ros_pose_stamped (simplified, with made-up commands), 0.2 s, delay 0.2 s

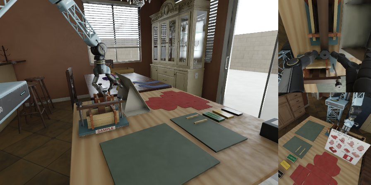R 556 416 181, 2 -1 -100, 100 -9 2, 41, tips 0 -33 176, 30 124 158, 0 31 178, -30 123 159. Base. Camera 411 -574 439, 37 88 -29, 92 -40 -4
pose: {position: {x: 0.5556, y: 0.4157, z: 0.1807}, orientation: {x: 0.737, y: 0.675, z: 0.005, w: 0.010}}
gripper: {position: 0.0410}
thumb: {thumb_x: 0.0000, thumb_y: -0.0335, thumb_z: 0.1756}
index: {index_x: 0.0303, index_y: 0.1240, index_z: 0.1576}
middle: {middle_x: 0.0000, middle_y: 0.0308, middle_z: 0.1781}
ring: {ring_x: -0.0303, ring_y: 0.1228, ring_z: 0.1587}
base: {forward: 0.0000, left: 0.0000, turn_left: 0.000}

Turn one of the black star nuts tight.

pose: {position: {x: 0.5557, y: 0.4155, z: 0.1817}, orientation: {x: 0.384, y: 0.923, z: 0.003, w: 0.010}}
gripper: {position: 0.0409}
thumb: {thumb_x: 0.0000, thumb_y: -0.0336, thumb_z: 0.1759}
index: {index_x: 0.0303, index_y: 0.1246, index_z: 0.1570}
middle: {middle_x: 0.0000, middle_y: 0.0306, middle_z: 0.1780}
ring: {ring_x: -0.0303, ring_y: 0.1245, ring_z: 0.1571}
base: {forward: 0.0001, left: 0.0000, turn_left: 0.000}
